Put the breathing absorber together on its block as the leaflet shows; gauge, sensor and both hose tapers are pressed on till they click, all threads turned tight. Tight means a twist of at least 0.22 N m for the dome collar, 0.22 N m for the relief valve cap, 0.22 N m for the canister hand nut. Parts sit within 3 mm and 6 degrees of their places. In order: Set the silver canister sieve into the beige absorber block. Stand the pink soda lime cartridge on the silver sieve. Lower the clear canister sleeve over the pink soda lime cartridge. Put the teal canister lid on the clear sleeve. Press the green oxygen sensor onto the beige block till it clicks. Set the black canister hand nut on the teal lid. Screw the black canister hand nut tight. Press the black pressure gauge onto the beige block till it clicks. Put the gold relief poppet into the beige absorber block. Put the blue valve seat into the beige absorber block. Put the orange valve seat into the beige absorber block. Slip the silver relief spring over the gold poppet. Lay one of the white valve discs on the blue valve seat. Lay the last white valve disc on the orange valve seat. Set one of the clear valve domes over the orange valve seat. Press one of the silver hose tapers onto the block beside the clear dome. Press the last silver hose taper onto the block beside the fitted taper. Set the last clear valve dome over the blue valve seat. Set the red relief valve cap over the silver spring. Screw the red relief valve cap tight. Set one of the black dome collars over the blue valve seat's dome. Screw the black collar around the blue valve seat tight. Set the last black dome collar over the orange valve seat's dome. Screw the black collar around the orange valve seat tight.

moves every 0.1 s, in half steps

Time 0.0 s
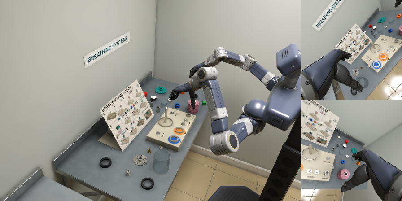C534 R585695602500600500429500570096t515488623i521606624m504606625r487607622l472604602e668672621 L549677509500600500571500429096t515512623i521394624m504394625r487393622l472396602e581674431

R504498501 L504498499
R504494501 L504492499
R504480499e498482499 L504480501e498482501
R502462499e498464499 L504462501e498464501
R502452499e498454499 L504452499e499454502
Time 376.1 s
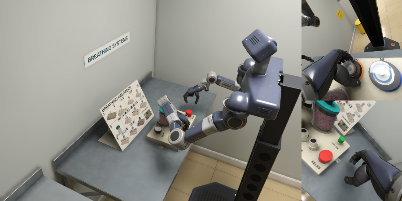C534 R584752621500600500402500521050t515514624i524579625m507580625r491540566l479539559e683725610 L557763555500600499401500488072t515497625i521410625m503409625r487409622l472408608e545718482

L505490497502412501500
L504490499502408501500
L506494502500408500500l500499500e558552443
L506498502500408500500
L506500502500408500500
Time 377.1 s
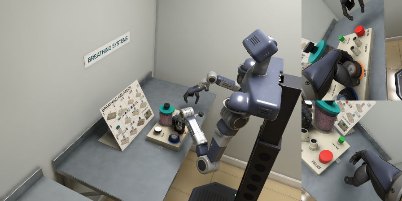C534 R584752621500600500402500521050t515514624i524579625m507580625r491540566l479539559e683725610 L558762557500600500518500402065t515494625i521415625m504413625r487413622l473415609e582743464

L501504498499492502500t500500499i500505500m499500500r500505500l500505500
L499502496499526502500t500501500i500505500m500499500r500505500l500504500
L500502494498554499500t500493500i500503500m500502500r500504500l499500500
L500502492498574499500t500484500i500506500m500505500
L501502490500588500500t501478498i499510499m500506499
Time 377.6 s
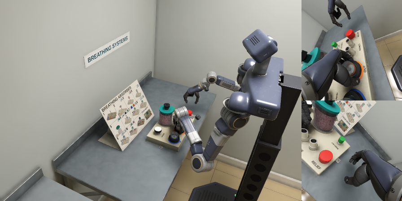C534 R584752621500600500402500521050t515514624i524579625m507580625r491540566l479539559e683725610 L558763557500600499481499402061t516492625i521417625m504414626r487420622l472419609e574740464

L498500491500594500500t500480498i499511499m500506499r501503500l500499500
L498500493500596500500t500480498i499514499m501508499l500502500
L497500495501594498500m501509499
L497500495501594498500r500504499
L497500495500594500500t499480498
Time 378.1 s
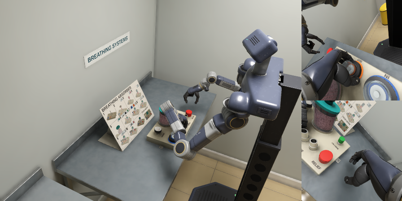C534 R584752621500600500402500521050t515514624i524579625m507580625r491540566l479539559e683725610 L557763555500600500412500452060t516491625i521417625m504415625r487420622l472421609e551726472

L495500497500592500500t499485499i500510499m500506499r500502500
L497498497500582500500t500495500i500503500m500502500r501500500
L497498497500566500500t500501500i500499500m500499500r500499500l500499500
L499498498500538500500t500502500i500498500m500498500r500497500l500497500
L499498498500514500500t500503500i500497500m500496500r500496500l500496500
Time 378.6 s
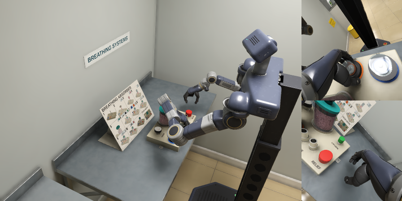C534 R584752621500600500402500521050t515514624i524579625m507580625r491540566l479539559e683725610 L556763555500600500400500508064t517493625i521415625m504413625r487418622l472419609e543715487

Lt499504500i500496500m500496500r500495500l500495500
Li500495500m500496500r500491500l500489499
L502500499500494500500t499502500m500499500r500493500l500491499
L504498499500472500500
L505496497500448500500t499500500e516532455
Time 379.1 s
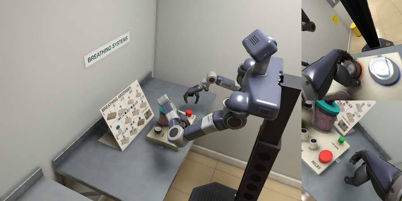C534 R584752621500600500402500521050t515514624i524579625m507580625r491540566l479539559e683725610 L557763556500600499400500494072t516497625i521410625m504410626r487409622l472407608e543716485

L505492497502426501500
L505490497502412501500
L504492499500408500500
L506494502500408500500e560552443
L505496503500408500500
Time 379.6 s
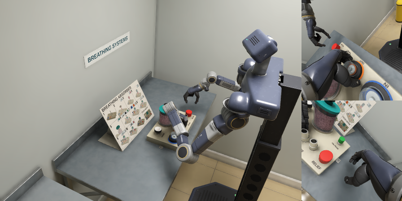C534 R584752621500600500402500521050t515514624i524579625m507580625r491540566l479539559e683725610 L557761556500600500430500429072t515497625i521410625m504410626r487409622l472408608e554729468

L505500503500408500500
L503504503500408500500
L503506503500408500500t500497500i500504500m500504500r500504500l500504501
L501506502500418500500t500496500i500505500m500505500r500505500l500505501
L501506502500434500500t500496500m500505500r500505500l500506501e582532517
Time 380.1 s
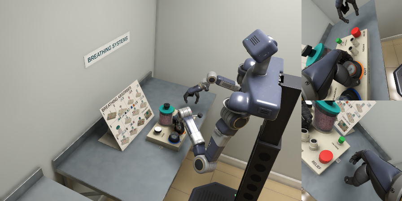C534 R584752621500600500402500521050t515514624i524579625m507580625r491540566l479539559e683725610 L558762557501600500512500401066t515494625i521414625m504413626r487413622l472412609e577741463

L500506500499462502500t500496500i500505500m500501500r500505500l500505500
Lt500496500i500505500r500505500l500505500
Lt500501500i500505500m500499500r500505500l500504500
L499500496500504500500t500494500i500503500m500502500l500502500
L501500496500524500500t500480498i499509499m500506499
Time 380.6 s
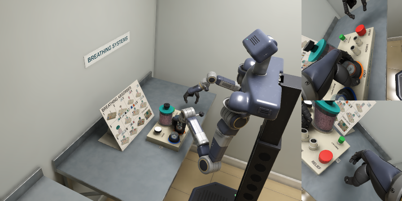C534 R584752621500600500402500521050t515514624i524579625m507580625r491540566l479539559e683725610 L558763557500600500520500402062t516492625i521417626m504414626r487419622l473418609e584744465

L502500494500548500500t501467495i499516498m500510498
L500500494500568500500t501465493i499518497m501510498
L500500494500578500500t501464492i500521497m501512498r501505499l500501500
L500500494500582500500l500502500
L497500495500582500500
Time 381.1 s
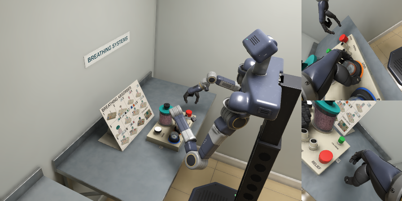C534 R584752621500600500402500521050t515514624i524579625m507580625r491540566l479539559e683725610 L558763556500600500456500410058t521489624i521416625m503415625r487421621l473420609e566736464

L500500494500574500500t496466493i499522497m501513498r500504500
L502500494500562500500t491467492
L503500497500538500500
Lt492466492r501505500
hold
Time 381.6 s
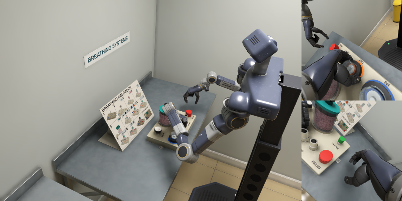C534 R584752621500600500402500521050t515514624i524579625m507580625r491540566l479539559e683725609 L557763556500600500427500432058t521489624i521417625m502415625r487422622l473420609e555729469

Lt490466492
L501500496500508500500
L499500496500540500500
L497500495500568500500
L499500498500552500500t490466492i500522497m503512498r502505499
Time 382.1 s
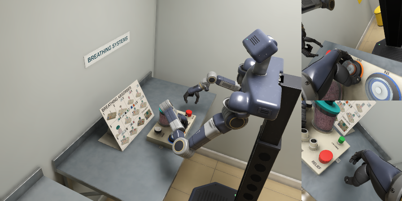C534 R584752621500600500402500521050t515514624i524579625m507580625r491540566l479539559e683725610 L557763556500600500410500456058t522489624i520417625m502415625r486423622l473420609e550725473

L501500498500522500500t487466492r502505499
Lt484465491r502502499
hold
Lt489473495i500516498m502509499r502501500
Lt495491500i500506500m501503500r501501500
Lt500501500i500499500m500499500r500500501l500499500
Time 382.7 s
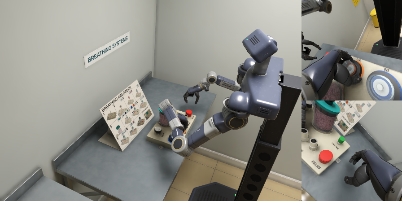C534 R584752621500600500402500521050t515514624i524579625m507580625r491540566l479539559e683725609 L557763556500600500409500458058t523489624i521417625m502415625r487423622l473420609e549723475

Lt500502500i500498500m500498500r500498500l500497500
Lt499503500i500497500m500497500r500497500l500496500
Lt499504500i500496500m500496500r500496500l500496500
L501498496t495510500i500492500m501492500r501487500l500492499
Lt494507500i500495500m501496500r501487500l500493499
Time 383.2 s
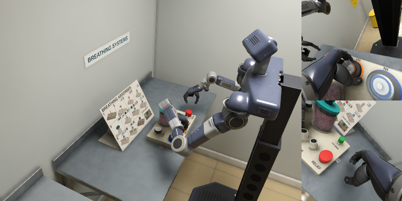C534 R584752621500600500402500521050t515514624i524579625m507580625r491540566l479539559e683725609 L557763555500600500408500460070t523495625i521411626m502409626r486416622l473414609e548723475

Lt494503500i500498500m501499500r501491499
Lt496499500r501498499
Lt497499500m501501500
hold
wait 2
L501486498
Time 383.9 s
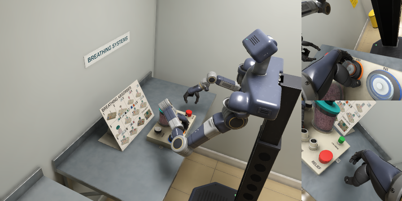C534 R584752621500600500402500521050t515514624i524579625m507580625r491540566l479539559e683725609 L557763555500600500408500460075t515498625i521409625m504408626r488408621l473409608e548723475

L501470498
L502460499
L497456495500496500500
L477454477500474500500
L453458457500450500500t500505500i500495500m500495500r500495500l500495499
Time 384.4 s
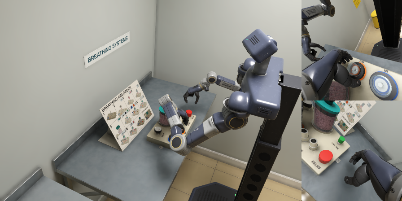C534 R584752621500600500402500521050t515514624i524579625m507580625r491540566l479539559e683725609 L556754555500600500410500457075t515498625i521409625m504408626r488408621l473409608e546721473

L436466442500434500500t500510500i500492501m500489500r500491500l500491497e527522428
L430472434500426500500r500491500l500491496
L428476434500424500500i500495499r500494500l499494497
L426478435500424500500
L426478435500424500500t500501500
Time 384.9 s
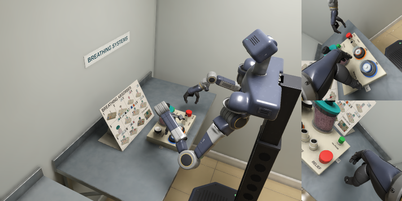C534 R584752621500600500402500521050t515514624i524579625m507580625r491540566l479539559e683725609 L538746539500600500454500411094t515508624i521401626m504398626r488398621l473402605e556727454

L428480436500424500500
L430480436500426500500
L435482442500432500500
L450484454498448499500
L466490471498464499500
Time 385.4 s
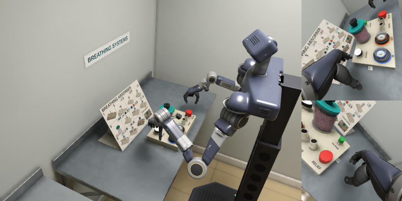C534 R584752621500600500402500521050t515514624i524579625m507580625r491540566l479539559e683725610 L519741522500600501520501402094t515509624i521402627m504398626r488397621l472401605e564729446

L483494485499482502500
hold
hold
hold
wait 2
L504498501
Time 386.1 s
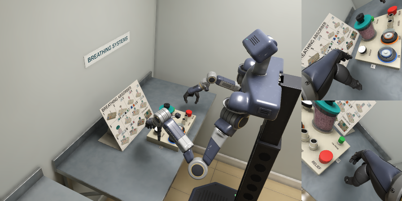C534 R584752621500600500402500521050t515514624i524579625m507580625r491540566l479539559e683725610 L515740520500600500531500405094t515509624i521402627m504397626r488397621l472401605e564730446

hold
hold
hold
hold
hold
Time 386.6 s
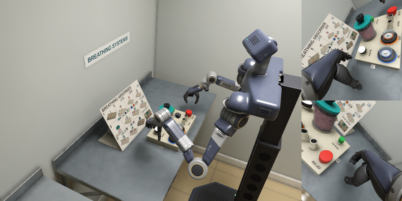C534 R584752621500600500402500521050t515514624i524579625m507580625r491540566l479539559e683725610 L516739520500600500531500405094t515509624i521402627m504397626r488397621l472401605e564730446

hold
hold
hold
hold
hold
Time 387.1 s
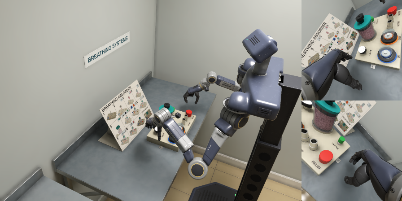C534 R584752621500600500402500521050t515514624i524579625m507580625r491540566l479539559e683725610 L516739520500600500531500405094t515509624i521402627m504397626r488397621l472401605e564730446

done
